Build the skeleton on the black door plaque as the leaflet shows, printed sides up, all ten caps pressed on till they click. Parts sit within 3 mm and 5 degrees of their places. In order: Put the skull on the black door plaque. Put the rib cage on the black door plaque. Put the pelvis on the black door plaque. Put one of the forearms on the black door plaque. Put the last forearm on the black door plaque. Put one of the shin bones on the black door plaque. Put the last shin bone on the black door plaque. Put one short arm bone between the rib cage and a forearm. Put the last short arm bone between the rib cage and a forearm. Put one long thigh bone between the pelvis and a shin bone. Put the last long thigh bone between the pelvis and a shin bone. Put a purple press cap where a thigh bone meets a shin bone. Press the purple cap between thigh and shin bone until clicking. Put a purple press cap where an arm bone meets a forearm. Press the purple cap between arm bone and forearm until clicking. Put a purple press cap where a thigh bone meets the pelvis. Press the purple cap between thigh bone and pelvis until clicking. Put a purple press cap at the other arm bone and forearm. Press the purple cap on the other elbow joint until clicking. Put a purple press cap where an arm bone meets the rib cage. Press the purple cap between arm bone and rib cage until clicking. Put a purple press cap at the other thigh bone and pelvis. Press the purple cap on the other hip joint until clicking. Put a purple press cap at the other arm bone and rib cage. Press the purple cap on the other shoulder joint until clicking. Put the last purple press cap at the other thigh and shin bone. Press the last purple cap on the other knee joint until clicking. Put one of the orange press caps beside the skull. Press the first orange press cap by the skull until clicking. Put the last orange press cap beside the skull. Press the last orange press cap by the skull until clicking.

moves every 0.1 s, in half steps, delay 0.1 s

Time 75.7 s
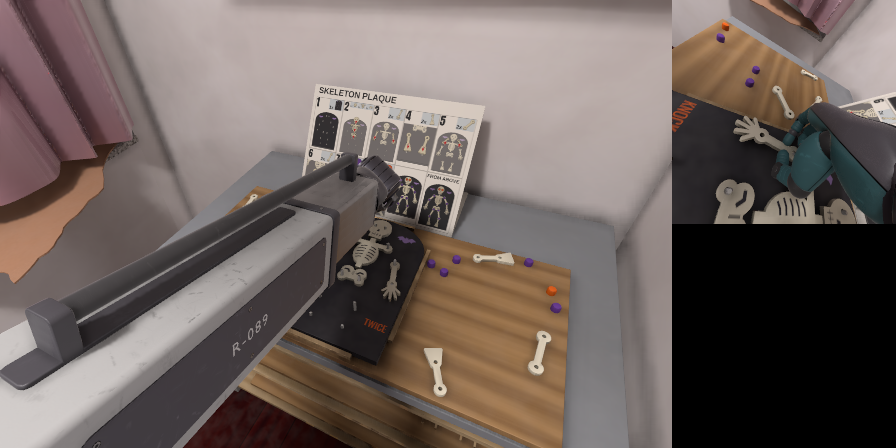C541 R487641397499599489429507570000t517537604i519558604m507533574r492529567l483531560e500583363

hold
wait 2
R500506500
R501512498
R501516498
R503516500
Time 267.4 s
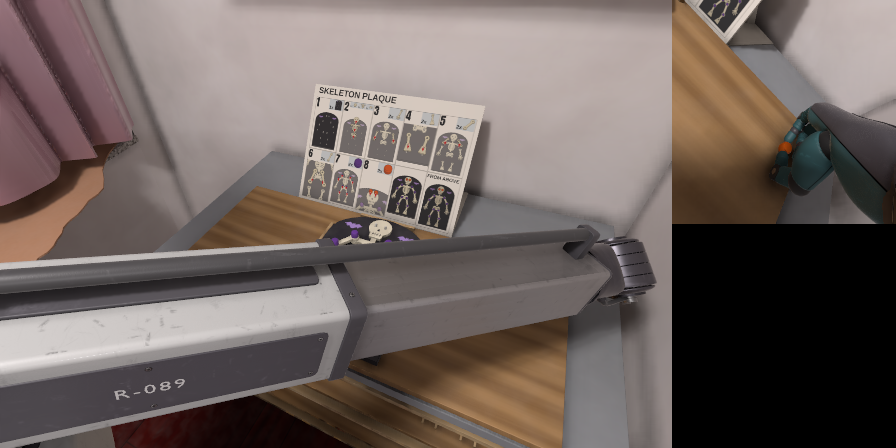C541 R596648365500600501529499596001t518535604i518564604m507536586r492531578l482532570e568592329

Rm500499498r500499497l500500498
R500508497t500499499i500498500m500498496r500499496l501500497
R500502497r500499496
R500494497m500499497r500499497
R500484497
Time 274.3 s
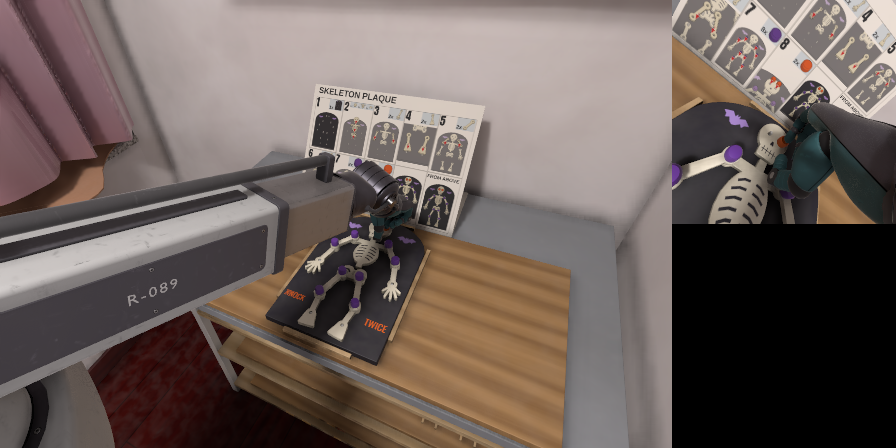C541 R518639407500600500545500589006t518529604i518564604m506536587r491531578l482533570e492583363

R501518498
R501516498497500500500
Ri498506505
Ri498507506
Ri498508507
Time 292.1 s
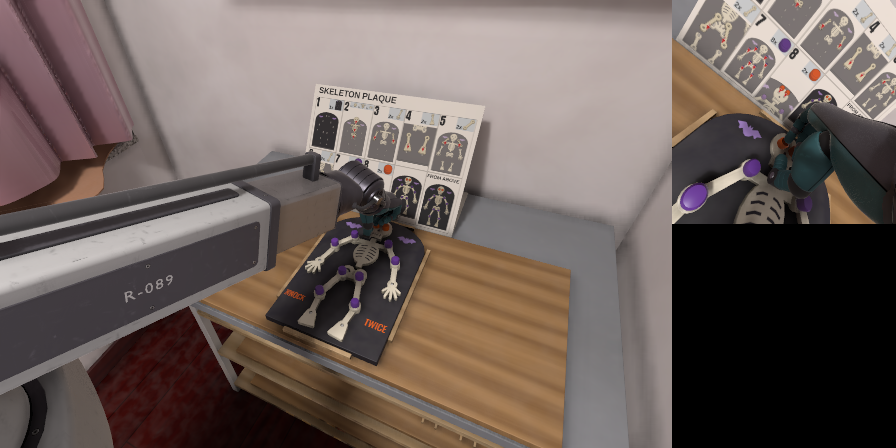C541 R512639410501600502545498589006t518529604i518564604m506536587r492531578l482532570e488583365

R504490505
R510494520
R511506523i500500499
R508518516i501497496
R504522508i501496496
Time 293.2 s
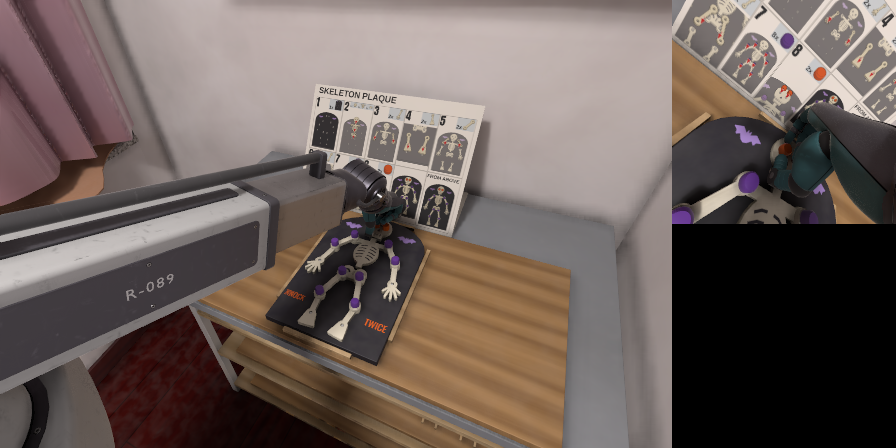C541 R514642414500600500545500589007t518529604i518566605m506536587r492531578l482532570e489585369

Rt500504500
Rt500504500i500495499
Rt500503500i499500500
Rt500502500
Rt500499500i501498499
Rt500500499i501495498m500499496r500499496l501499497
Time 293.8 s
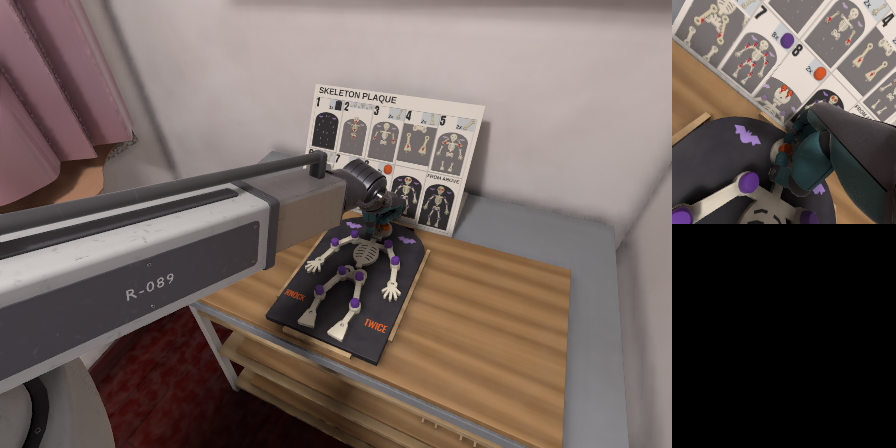C541 R514642414500600500545500589001t518534604i518563605m506536587r492531578l482532570e489585369

Rm500498496l501499496
R503498500t500502499i500495498m500498496r500499496
R501496498m500498496r500499496l501499496
R501494498i501496498m500498496r500499496
Rm500499496r500499496l501500497
R501496498m500499496r500499496l501500498
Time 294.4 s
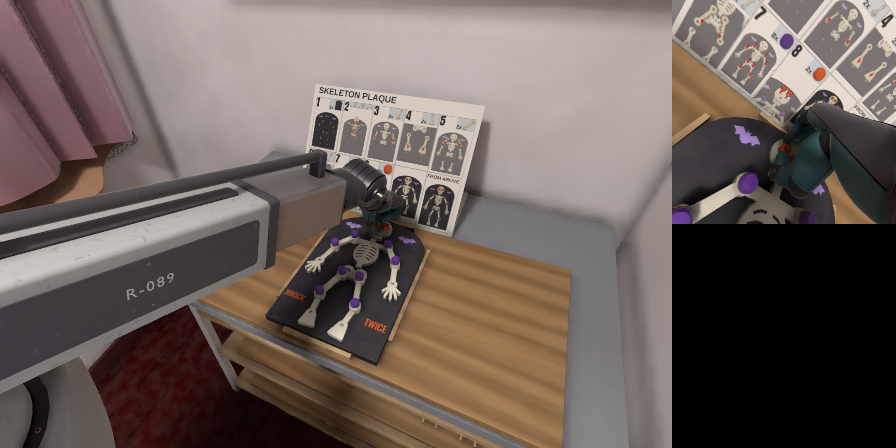C541 R514641414500600500545500589000t518534604i519560605m507533580r492530572l483530564e489584369

Rm500500497
Ri500498499r500500498
Rm500501500l500501501
R503498500m500500501
R503492500t500500499i500499500r499500500l500500501
R503484500t500499500i501500500m500499500r500499500l500499500
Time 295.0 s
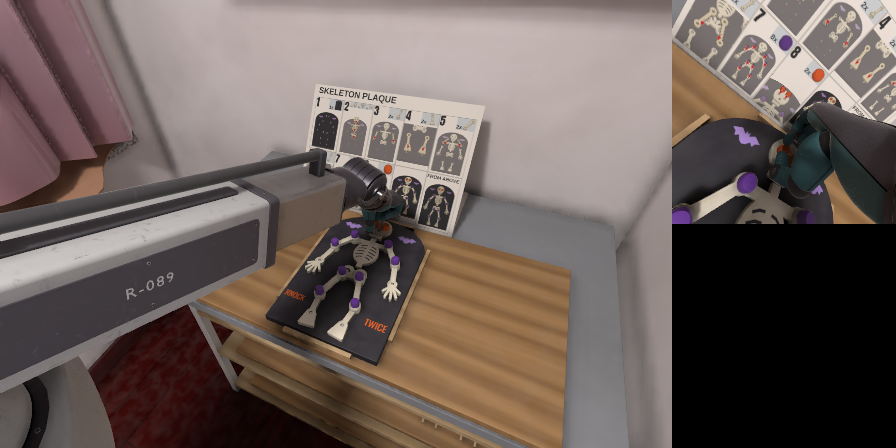C541 R514641414500600500545500589000t518534604i519560604m507533577r492529569l482531562e489584369

R500476500i500501500m500500499
R500468500t500497501i499505501m500501503r500501503l500501502
R504458498t500494500i499508501m500502507r500501503l500501502
R509452491500502500500t499491500i498510501m500501503l500501502
R517450473500506500500t499490502i498511501m500501503r499502505l500501506
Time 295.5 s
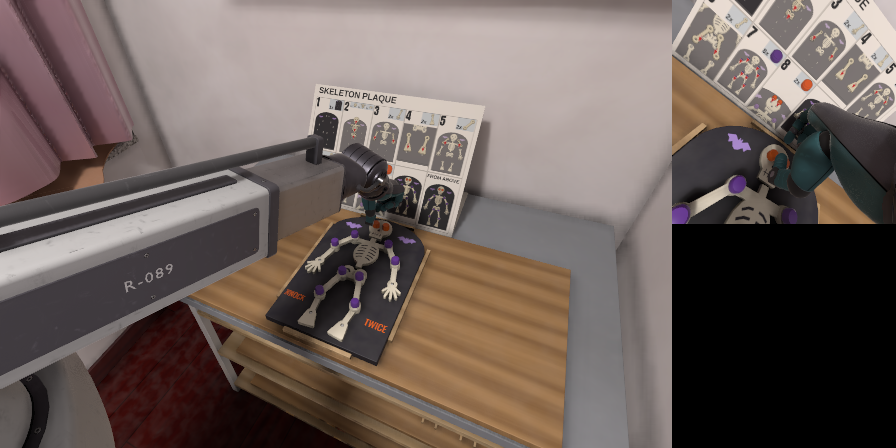C541 R514631413500600500545500589008t518528604i518567605m507534582r492530573l482531564e489576368

R528448454500510500500t498490502i498511500m500501503
R542448432500514500500t498490503i498510501r499501503l500501502
R552448414500516500500t499494501i499506501m499502504r500500502l500501502
R559450404500518500500r500500501
R561456398499520502500
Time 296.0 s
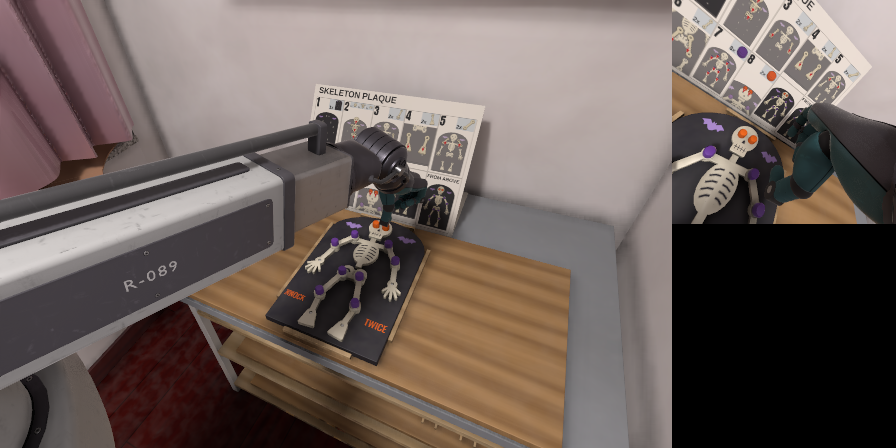C541 R523619397500600501555499584027t516516607i516580606m506536586r491531578l482532569e493566356

R561470398499522502500l500500501
R561482398498522499500
R561492401498520499500
R558496406498518499500l501500501
R548500423498516499500
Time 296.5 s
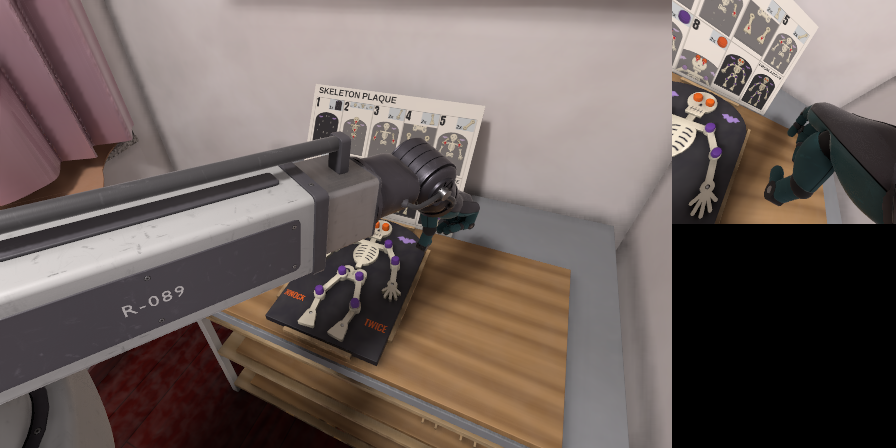C541 R539612371500600501569499572028t516516607i516580607m506537587r491531578l482532570e500560336

R535500441498512499500
R523500465
R513500482499504502500
hold
hold
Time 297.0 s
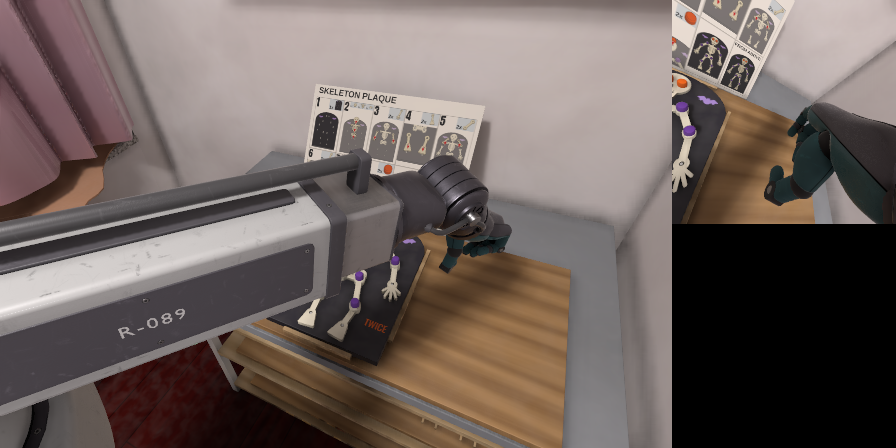C541 R545612359500600501575500567028t516516607i516580607m506537587r491531579l482532570e505560326

hold
hold
hold
hold
hold
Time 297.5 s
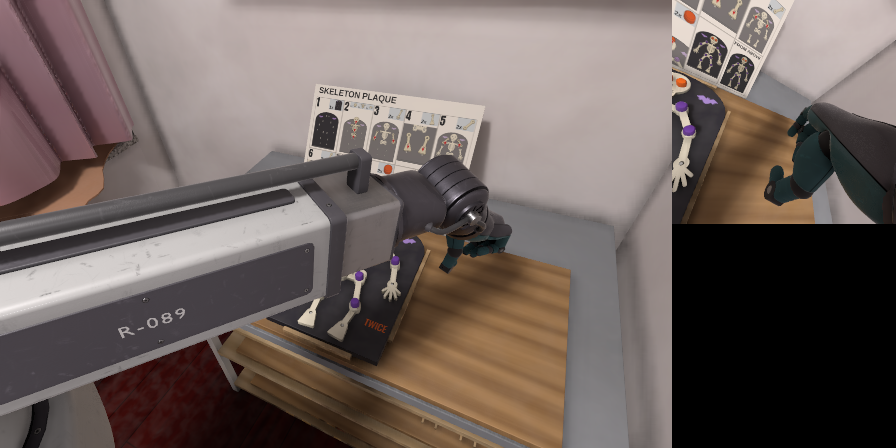C541 R545612359500600500575500567028t516516607i516580607m506537587r491531579l482532570e505560326

hold
hold
hold
hold
hold
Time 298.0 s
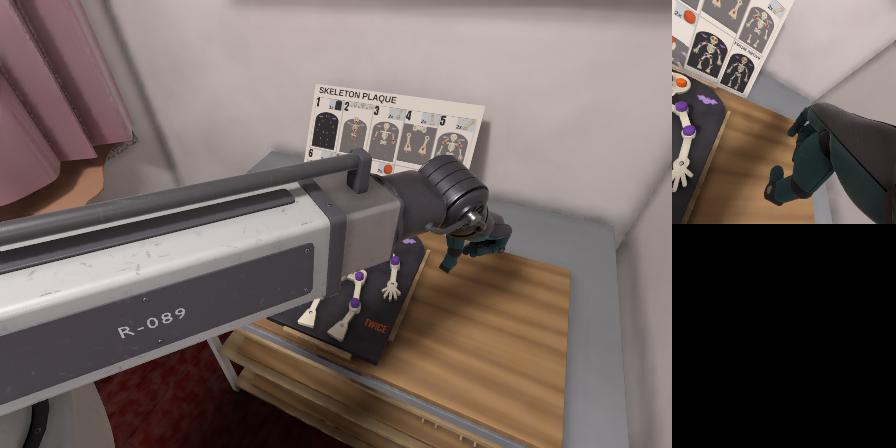C541 R545612359500600500575500567028t516516607i516580607m506537587r491531579l482532570e505560326

done
